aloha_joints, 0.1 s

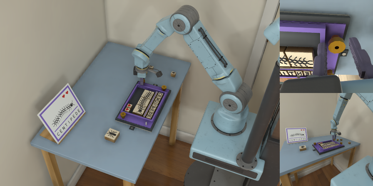R joints 12 39 3 110 -14 35 -31, 538 -82 51, 0 0 -100, 28 -96 0, 36. Torso joints 461. Base. Camera 34 1140 1331, 27 -64 -72, -92 -39 0
[0.210, 0.686, 0.057, 1.922, -0.236, 0.618, -0.539, 0.49, 0.461, 0.000, 0.000, 0.000]

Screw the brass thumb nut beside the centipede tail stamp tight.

[0.310, 0.682, 0.178, 1.947, -0.386, 0.614, -0.882, 0.50, 0.461, 0.000, 0.000, 0.000]
